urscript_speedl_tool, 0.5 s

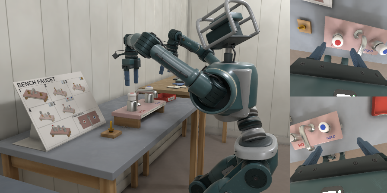R 117 186 1611, -24 96 12, 45 0 89, 110. L -68 218 1406, 1 100 0, 46 0 89, 76. Base. Camera 434, 0 20 98, 100 0 0

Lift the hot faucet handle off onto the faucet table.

speedl(in_tool([0.000, 0.000, 0.000, 0.00, 0.00, 0.00]), a=5) # right
rq_move(0) # right
speedl(in_tool([0.008, -0.006, 0.040, 0.00, 0.00, 0.00]), a=5) # left
rq_move(79) # left
set_base([0.000, 0.000, 0.000])
